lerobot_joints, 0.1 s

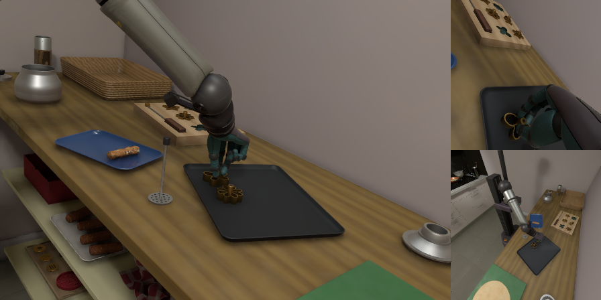R joints 51 54 17 79 40 38 -97, 583 -287 36, 6 2 -100, 91 41 7, 6, tips 15 34 125, 24 57 125, 6 55 125, -10 40 66, -21 39 59. Torso joints 699. Base. Camera -30 -936 412, 65 68 -34, 75 -64 15
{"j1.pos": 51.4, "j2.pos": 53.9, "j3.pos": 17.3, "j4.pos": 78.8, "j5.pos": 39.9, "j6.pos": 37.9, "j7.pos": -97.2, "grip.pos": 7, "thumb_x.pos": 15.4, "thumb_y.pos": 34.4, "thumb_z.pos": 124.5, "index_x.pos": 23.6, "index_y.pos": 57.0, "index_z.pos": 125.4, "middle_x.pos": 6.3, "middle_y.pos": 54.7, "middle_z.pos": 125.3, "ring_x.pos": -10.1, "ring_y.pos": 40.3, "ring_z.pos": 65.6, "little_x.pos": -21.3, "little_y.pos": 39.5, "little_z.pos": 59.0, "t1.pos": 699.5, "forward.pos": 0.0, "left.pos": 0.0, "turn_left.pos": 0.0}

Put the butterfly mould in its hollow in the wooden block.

{"j1.pos": 51.2, "j2.pos": 52.6, "j3.pos": 17.1, "j4.pos": 78.9, "j5.pos": 39.6, "j6.pos": 38.7, "j7.pos": -96.2, "grip.pos": 0, "thumb_x.pos": 16.3, "thumb_y.pos": 43.1, "thumb_z.pos": 121.7, "index_x.pos": 22.8, "index_y.pos": 53.9, "index_z.pos": 124.1, "middle_x.pos": 6.3, "middle_y.pos": 50.1, "middle_z.pos": 123.5, "ring_x.pos": -10.1, "ring_y.pos": 40.3, "ring_z.pos": 63.1, "little_x.pos": -20.7, "little_y.pos": 39.5, "little_z.pos": 56.6, "t1.pos": 699.5, "forward.pos": 0.0, "left.pos": 0.1, "turn_left.pos": 0.0}
